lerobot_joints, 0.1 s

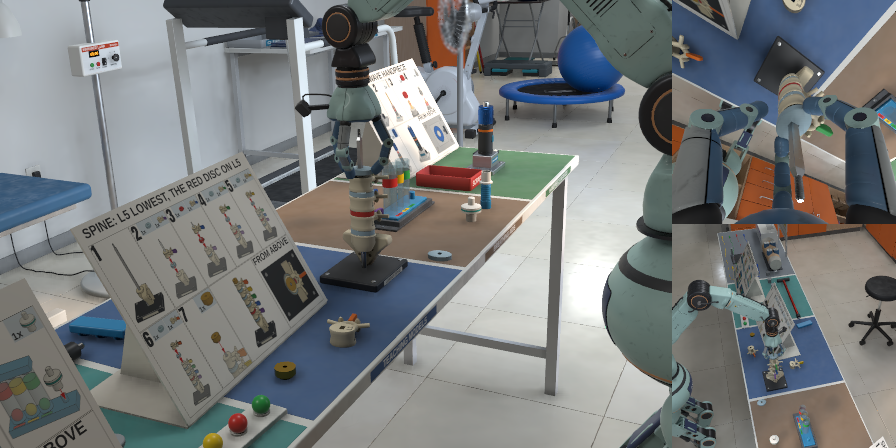R joints 5 28 90 1 54 82, 522 -44 214, -1 0 -100, 6 -100 0, 46, tips 0 -28 145, 29 14 146, -30 14 146. Torso joints 272. Base. Camera -124 1202 590, 46 -83 -32, -88 -47 -5
{"j1.pos": 4.7, "j2.pos": 27.9, "j3.pos": 90.1, "j4.pos": 0.8, "j5.pos": 54.5, "j6.pos": 81.7, "grip.pos": 32, "thumb_x.pos": 0.0, "thumb_y.pos": -27.7, "thumb_z.pos": 144.8, "index_x.pos": 29.0, "index_y.pos": 14.3, "index_z.pos": 145.6, "middle_x.pos": -29.5, "middle_y.pos": 13.6, "middle_z.pos": 145.7, "t1.pos": 272.3, "forward.pos": 0.0, "left.pos": 0.0, "turn_left.pos": 0.0}

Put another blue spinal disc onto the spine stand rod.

{"j1.pos": 4.7, "j2.pos": 28.1, "j3.pos": 90.4, "j4.pos": 0.8, "j5.pos": 53.9, "j6.pos": 81.6, "grip.pos": 22, "thumb_x.pos": 0.0, "thumb_y.pos": -27.9, "thumb_z.pos": 144.5, "index_x.pos": 22.5, "index_y.pos": 12.8, "index_z.pos": 143.8, "middle_x.pos": -22.2, "middle_y.pos": 12.8, "middle_z.pos": 144.0, "t1.pos": 272.3, "forward.pos": -0.1, "left.pos": 0.0, "turn_left.pos": 0.0}
